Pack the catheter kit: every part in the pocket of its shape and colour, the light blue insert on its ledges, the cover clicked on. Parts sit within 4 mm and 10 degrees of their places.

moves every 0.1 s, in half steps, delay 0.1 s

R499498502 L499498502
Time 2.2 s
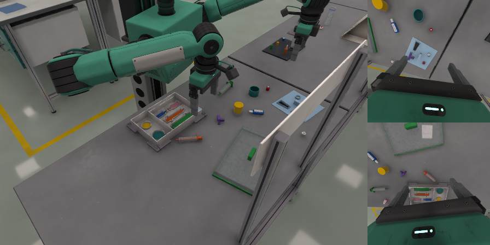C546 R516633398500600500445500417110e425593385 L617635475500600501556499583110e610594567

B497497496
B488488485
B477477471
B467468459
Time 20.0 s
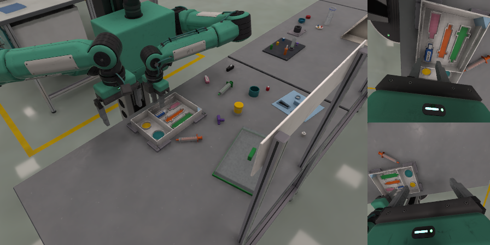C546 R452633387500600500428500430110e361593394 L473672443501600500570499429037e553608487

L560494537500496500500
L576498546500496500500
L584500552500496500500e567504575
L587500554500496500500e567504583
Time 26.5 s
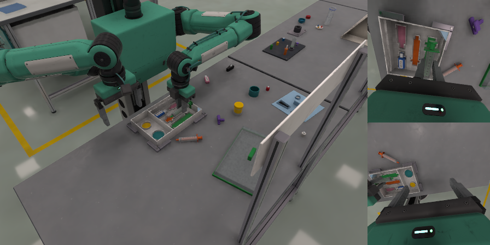C546 R452633387500600500428500430110e361593394 L496674434501600500570500429020e565613496

hold
hold
hold
L501510504
L501524504502500500500
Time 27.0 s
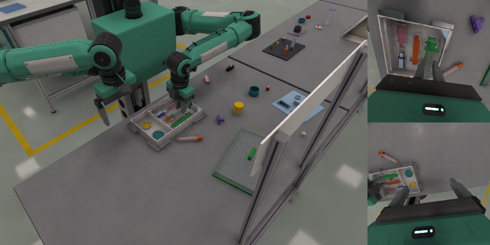C546 R452633387500600500428500430110e361593394 L496675434501600500570500429020e565613496

L500538502
L500544502
L501540504
L500530502
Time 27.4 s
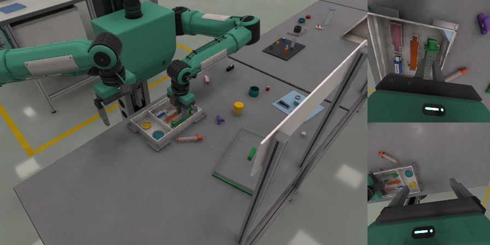C546 R452633387500600500428500430110e361593394 L497683434501600501570500429020e565617495

L499520502
L499512502
L500504502
L500502502500498500508
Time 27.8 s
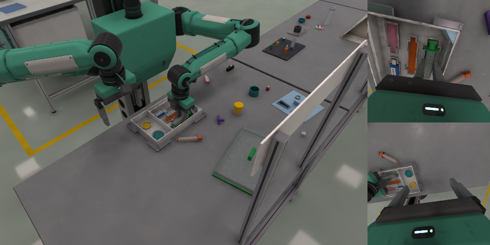C546 R452633387500600500428500430110e361593394 L496687434501600501570500429020e565620494

hold
hold
hold
R491500496500502500500 L500490502
R480504486 L501478504
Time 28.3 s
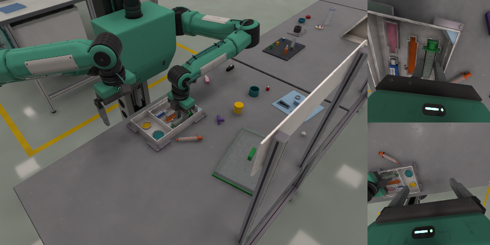C546 R452633387500600500428500430110e360594394 L497687434501600501571500429028e565620494

R465510473500506500500e478540493 L499460504e499474504
R452514460500508500500e468556493 L499446502
R441518448500510500500e461554501 L500440502
R433520444498512500500 L502442501500502500527
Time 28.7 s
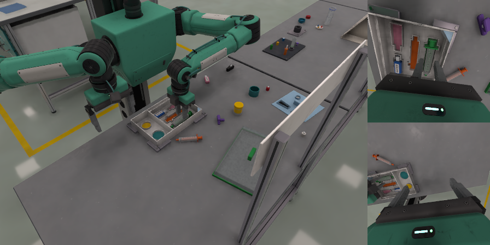C546 R443636379500600500425500434110e353604393 L496678434501600501571500429028e565614495

R431520442498512500500 L512456506
R431522442500512500500 L525472509
R431522442500512502500 L546486512
R433520442499512502500 L563494514
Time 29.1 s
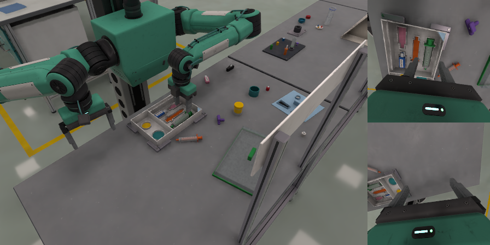C546 R430641368501600500420501440110e346614395 L499670435501600501570500429055e566612498

R438518447498510500500 L580498518498500500500
R446516455498510500500 L589500520e542506558
R462510468 L591500522e538504559
R477504481498504500500 L591498522e534504558
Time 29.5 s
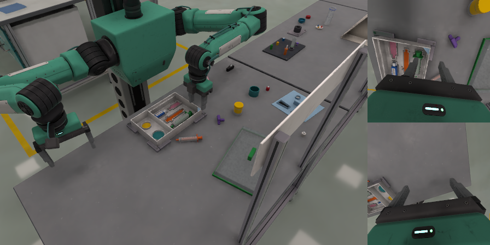C546 R415646355500600500415500448110e340624398 L518670438500600501570500429055e577613512

R488502493 L593498521
L593498521
L591502522
L589504520
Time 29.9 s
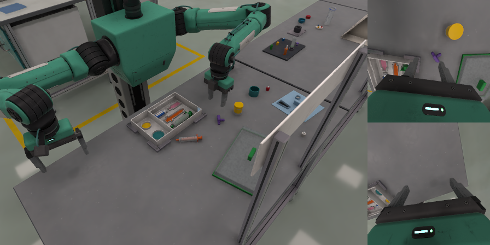C546 R412647353500600500414500449110e339625398 L536670442500600501570500429055e582615522

L582506518
L570508517e515510536
L550508513e507502523
L533508509
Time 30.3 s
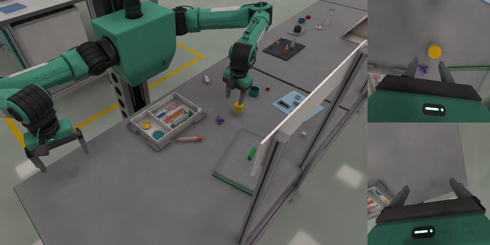C546 R413647353500600500414500449110e339625398 L555672446500600501570501429055e587617533

L515504505
L505500503
hold
L499498502498500500500
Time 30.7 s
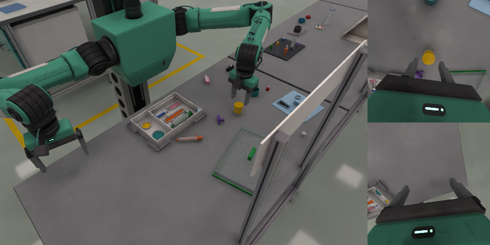C546 R413647353500600500414500449110e339625398 L558673446501600501570500429055e587618534

hold
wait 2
R501496504
R501494506
hold
